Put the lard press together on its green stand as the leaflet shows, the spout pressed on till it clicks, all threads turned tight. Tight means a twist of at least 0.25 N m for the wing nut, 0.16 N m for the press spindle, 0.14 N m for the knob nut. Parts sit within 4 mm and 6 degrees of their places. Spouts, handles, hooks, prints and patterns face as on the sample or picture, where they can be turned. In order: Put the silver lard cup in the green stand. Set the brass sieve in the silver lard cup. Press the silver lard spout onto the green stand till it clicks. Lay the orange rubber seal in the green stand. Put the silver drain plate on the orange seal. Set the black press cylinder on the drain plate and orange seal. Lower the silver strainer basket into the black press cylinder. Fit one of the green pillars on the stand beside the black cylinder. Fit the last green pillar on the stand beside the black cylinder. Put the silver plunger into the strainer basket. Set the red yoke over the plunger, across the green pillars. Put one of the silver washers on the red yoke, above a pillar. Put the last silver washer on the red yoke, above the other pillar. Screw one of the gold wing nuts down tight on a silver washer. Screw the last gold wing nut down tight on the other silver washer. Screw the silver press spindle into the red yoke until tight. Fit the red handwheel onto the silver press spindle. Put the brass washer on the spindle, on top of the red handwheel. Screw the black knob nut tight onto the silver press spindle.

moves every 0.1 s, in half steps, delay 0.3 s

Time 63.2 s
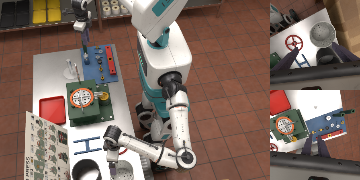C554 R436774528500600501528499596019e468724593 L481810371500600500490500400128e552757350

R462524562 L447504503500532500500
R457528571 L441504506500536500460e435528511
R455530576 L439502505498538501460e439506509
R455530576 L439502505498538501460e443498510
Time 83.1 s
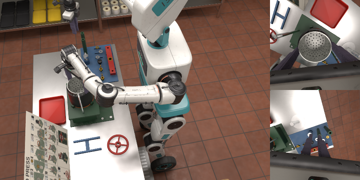C554 R413789566500600500528500596019e476735605 L427800472500600500423500564120e473735413

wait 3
R507514506500506500522 L500480500
R516532511500512500500 L502460499
R525552517500520500500 L511442495
R531562521500526500500 L522436486e514462481
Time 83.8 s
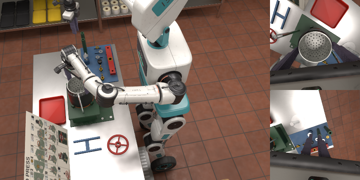C554 R413789566500600500528500596019e477736606 L427800471500600500423500564128e473734413

R528556520500522500500 L544454470
R521540513500516500500 L564482457
R509520507 L577502447
L582512442
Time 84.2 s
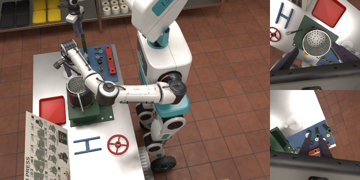C554 R419801570500600500543500590041e483741611 L430788469500600500423500564128e476728407

L583518440e542502416
L581520436
L576520430
L571522423
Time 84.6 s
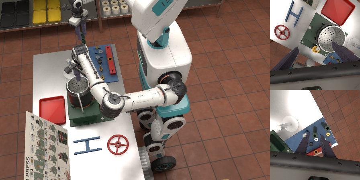C554 R420805572500600500548500588041e484742612 L447788458499600500423499564128e484728389

L562520418
L556520412e575518428
L550520409e585518430
L544520406e590522437
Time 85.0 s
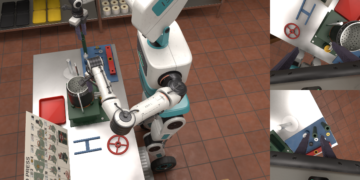C554 R420805572500600500548500588041e484742612 L463792442499600500423499564128e497731371

L539520404
L535520404
L531518406
L526518410
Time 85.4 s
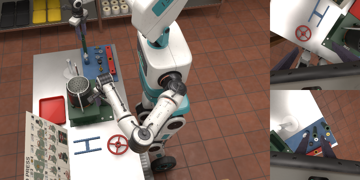C554 R420805572500600500548500588041e484742612 L473797422500600500423499564128e517736357

L519514428
L511508451
L505504476
hold
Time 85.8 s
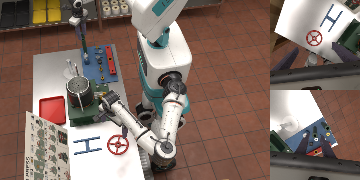C554 R420805572500600500548500588041e484742612 L480801402500600501423500564128e536742350

L500500500
hold
R500502500
R502514499500502500500 L500500500
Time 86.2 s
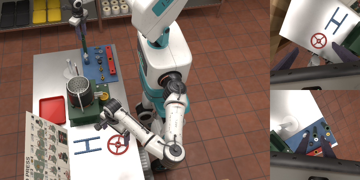C554 R420805572500600500548500588041e484742612 L481802397500600500423500564128e538743350

R501528497
R500544500
R500552500
R500544500
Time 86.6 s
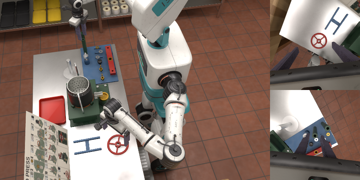C554 R421807572500600500548500588041e484743612 L481802397500600500423500564128e538743350

R500530500
R500516500
hold
hold
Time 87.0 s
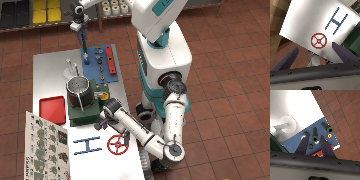C554 R421816572500600500548500588041e484745612 L481802397500600500423500564128e538743350

R500500500500500500473
hold
hold
hold
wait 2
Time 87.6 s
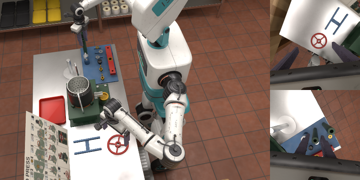C554 R421818572500600500548500588041e484745612 L481802397500600500423500564128e538743350

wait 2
R500480500
R500456500
R499426498e502480499
R499404494e496474495
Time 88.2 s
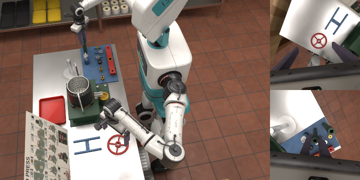C554 R421817572500600500548500588023e484745612 L481802397500600500423500564128e538743350

R499396483e486472489
R500398470e479470483
R501406452e475466478
R501416436e468464471
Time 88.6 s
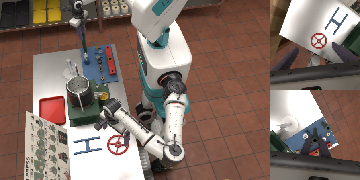C554 R421801571500600500548500588023e483740611 L481801397500600500423500564128e538743350

R500426424e462460462
R501434417e458460455
R502438414e458460449
R501440412e463458446
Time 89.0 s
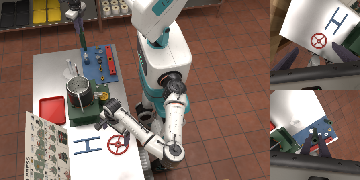C554 R421781559500600500548500588023e476732604 L481801397500600500423500564128e538743350

R501440412e465456441
R503440411e468454437
R504438413e477444432
R502438414e484442428
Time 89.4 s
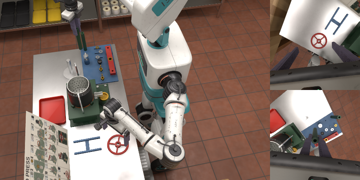C554 R421768540500600500548500588023e467723592 L481802397500600500423500564128e538743350

R502438414e491442423 L502500499
R501438412e495442419
R502440414e496452417
R502444419e496464417
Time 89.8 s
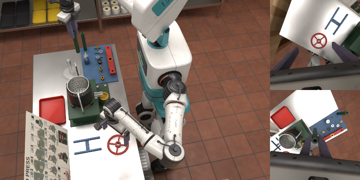C554 R421755521501600500548499588023e463710576 L481802397500600500423500564128e538743350

R500462430e497478429
R501484447
R501510471
R500528489
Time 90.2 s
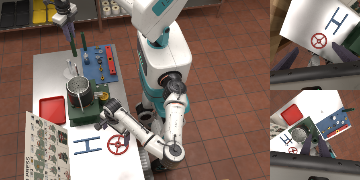C554 R421743503500600500548500588023e462702558 L481801397500600500423500564128e538743350

R500526500
R500514500
hold
hold
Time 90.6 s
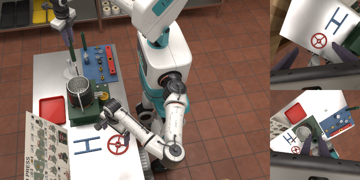C554 R421746497500600500548500588023e460704557 L481801397500600500423500564128e538743350

R501498502
hold
R500500500
R502510499
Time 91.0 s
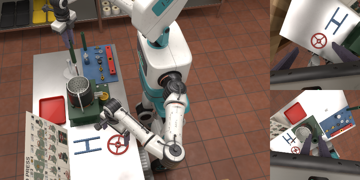C554 R421747497500600500548500588023e460704557 L481801397500600500423500564128e538743350

R502522499
R502526499
R502526499
R502526499
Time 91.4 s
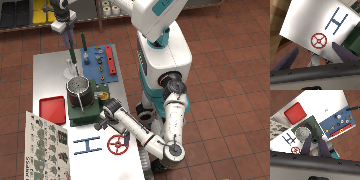C554 R422749497500600500548500588023e460705558 L481801397500600500423500564128e538743350

R501524502
R501514502e502500504
hold
hold
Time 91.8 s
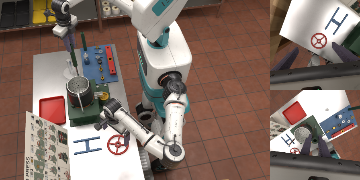C554 R422756497500600500548500588023e458708560 L481801397500600500423500564128e538743350

hold
R500514500
R500536500
R500558500
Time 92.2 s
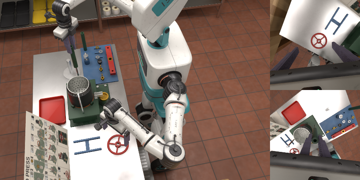C554 R422757497500600500548500588023e459707560 L481801397500600500423500564128e538743350

R500572500
R502580499e489528514
R500582500e490526511
R500580500e487530510
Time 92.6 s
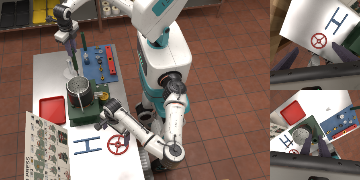C554 R422767497500600500548500588023e457712563 L481801397500600500423500564128e538743350

R503580501e488530507
R503572501
R500562500
R500542500
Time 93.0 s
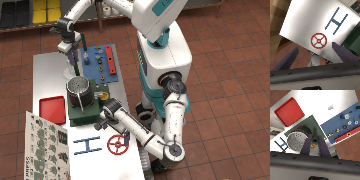C554 R422785497500600500548500588023e454719565 L481801397500600500423500564128e538743350

R500524500
R502510499
hold
hold
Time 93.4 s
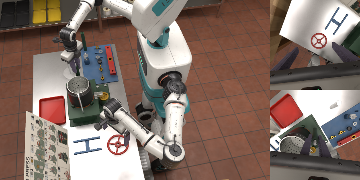C554 R422798497500600500548500588023e452723565 L481801397500600500423500564128e538743350

hold
R500502500499500498512
hold
hold
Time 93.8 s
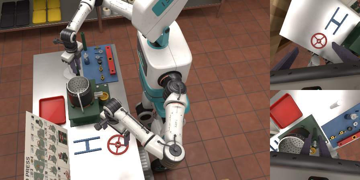C554 R422798497500600500548500588023e452723565 L481801397500600500423500564128e538743350

hold
hold
hold
R500500500
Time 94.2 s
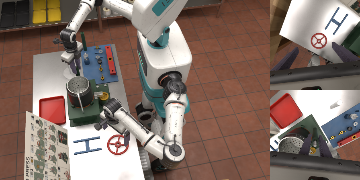C554 R422799497500600500548500588035e452723565 L481802397500600500423500564128e538743350

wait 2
R500478500
R501454502
R500426504501500502500e514466503
R497408514501500502507e519458505
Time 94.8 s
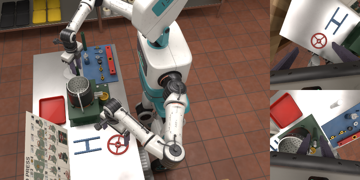C554 R422797497501600500548500588035e452723565 L481801397500600500423500564128e538743350

R497416538502500504500
R496444565504500505500
R493480590506500508500
R493508604507500510500
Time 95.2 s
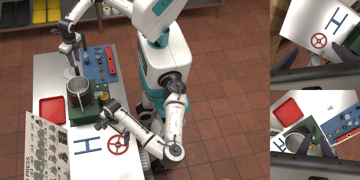C554 R422780501499600500548500587041e456716568 L481802397500600500423500564128e538743350

R493524610507500510500e539518584
R493530610507500510500e541522580
R493530608507500510500e544530577
R493530608507500510500e547538573
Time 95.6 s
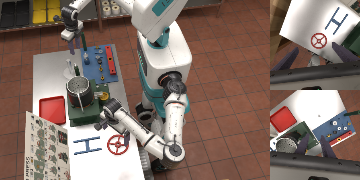C554 R420779523491600504548500588042e464718584 L481801397500600500423500564128e538743350

R493530608507500510500e552540569
R494530607507500510500e553542562
R494530607507500510500e558544558
R493530610507500510500
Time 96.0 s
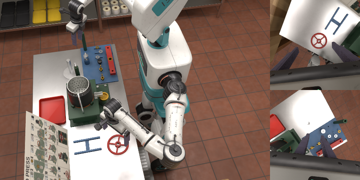C554 R419786546483598508548501588042e475726601 L481802397500600500423500564128e538743350

R493528608507500510500
R494530605508500509500
R493534595508500509500
R494540577506502508500
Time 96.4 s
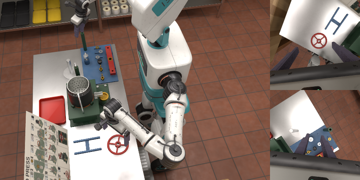C554 R417792570476596512548501588042e488737613 L481801397500600500423500564128e538743350

R498544545
R499542518
R499526503
R500510500501500502500
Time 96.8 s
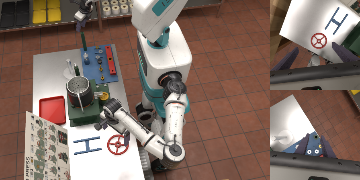C554 R417801587471594516548500588042e498746618 L481801397500600500423500564128e538743350

hold
hold
R501512497
R501528497
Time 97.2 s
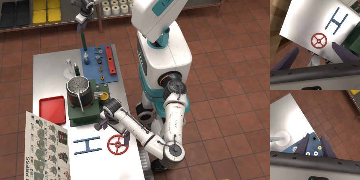C554 R416805587470594516548500588042e499747618 L481801397500600500423500564128e538743350

R502544499
R502550499
R500542500
R500530500500498500500
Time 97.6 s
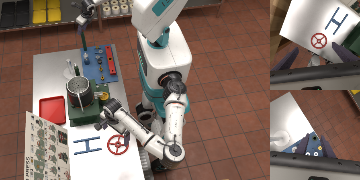C554 R417810587470594516548500588042e499747619 L481801397500600500423500564128e538743350

R500514500
hold
R500500500
R500500500500500500473
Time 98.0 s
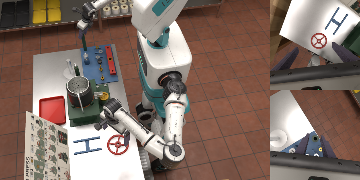C554 R417817587470594516548500588042e499748618 L481801397500600500423500564128e538743350

hold
hold
hold
hold
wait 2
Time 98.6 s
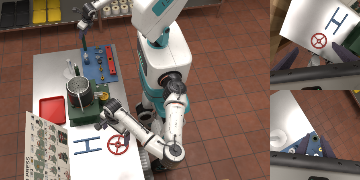C554 R417817587470594516548500588023e499748619 L481801397500600500423500564128e538743350

hold
R500480500
R500458500
R498428496500500500500
R502406490
R510404467502496499500
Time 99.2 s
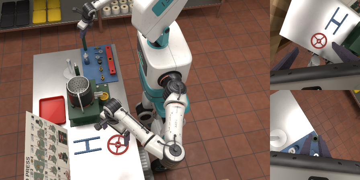C554 R417815587470594516548500588023e499748619 L481801397500600500423500564128e538743350

R517416444501492502500
R524436424501490502500
R529452411500488500500e469460483
R531460406500488500500
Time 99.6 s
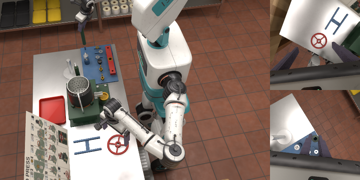C554 R418796582471594516546499589023e496744617 L481801397500600500423500564128e538743350

R530462404500488500500
R532464403500486500500
R530462404498486501500
R530460404498486501500e459446457
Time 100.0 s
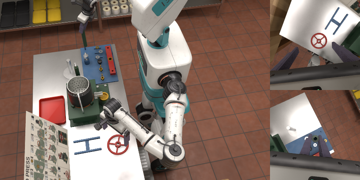C554 R424786563469594514538499592023e488735613 L481801397500600500423500564128e538743350

R528460405500486500500e458440449
R526460404500488500500e459440441
R522460401498488501500e461442436
R518460401498486501500e463446431
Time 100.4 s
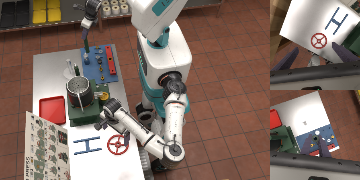C554 R431778542468594510528499596023e478723603 L481801397500600500423500564128e538743350

R516460401498486501500e467450425
R511460401498486501500e473454422
R509458400498486501500e476456419
R505456402500484500500e479460417
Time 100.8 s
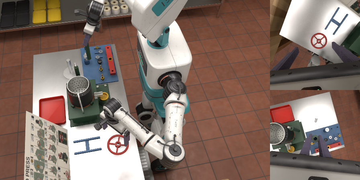C554 R436770521467594507519499598023e470711588 L481801397500600500423500564128e538743350

R501456402501484502500e485466415
R496458401499486503500e489474415
R493456403498486501500e492478416
R491456404498484501500e496480417
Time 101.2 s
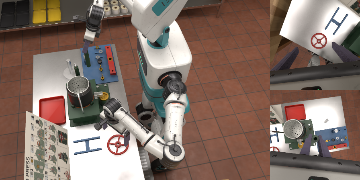C554 R437761499467594503508499600023e465703569 L481801397500600500423500564128e538743350

R488456403499484503500e500484415
R486458403499486503500e503490411
R486456403498486501500e508492409
R484456404498484501500e515496409
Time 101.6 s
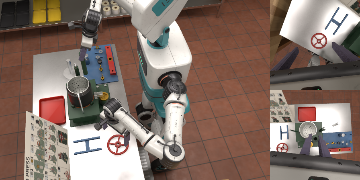C554 R435752477467594500496499600023e464698549 L481801397500600500423500564128e538743350

R486460408499486503500e519500409
R489476424499488503500e516506426
R490494443499492503500e513508449
R494516470498496501500
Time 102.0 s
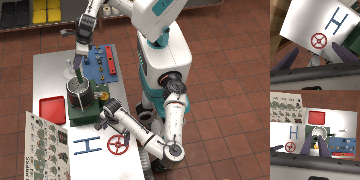C554 R433744459467594496487499599023e465698534 L481802397500600500423500564128e538743350

R497530488498498501500
R499526498
R501512502
R501502502
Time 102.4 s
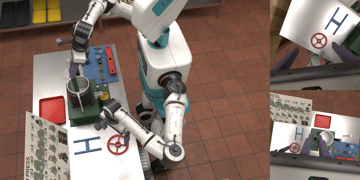C554 R431744445467594494480500598023e467700521 L481802397500600500423500564128e538743350

hold
R500498500
hold
R502500499
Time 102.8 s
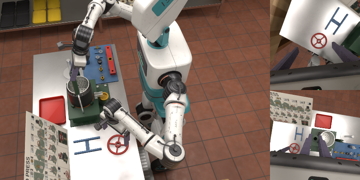C554 R431747445467594493480500598023e466701522 L481801397500600500423500564128e538743350

R503510501
R504520500
R503526501
R503528501
R501528502
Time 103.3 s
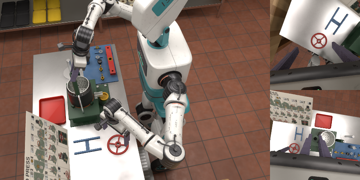C554 R431749445466594493480500598023e465702523 L481801397500600500423500564128e538743350

R501524502
R501514502
hold
hold
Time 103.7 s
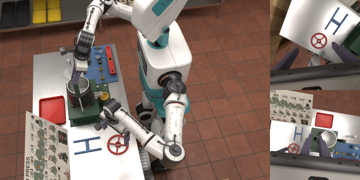C554 R431756446466594493480500598023e463704524 L481801397500600500423500564128e538743350

R502496499
hold
hold
R502496499
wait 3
R500514500
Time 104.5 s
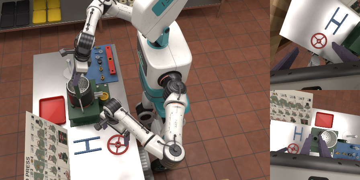C554 R431756445467594493480500598023e463704524 L481801397500600500423500564128e538743350

R500536500e495506502
R500560500e489514505
R500572500e482524504
R503580501e481528502
R503582501e483528501
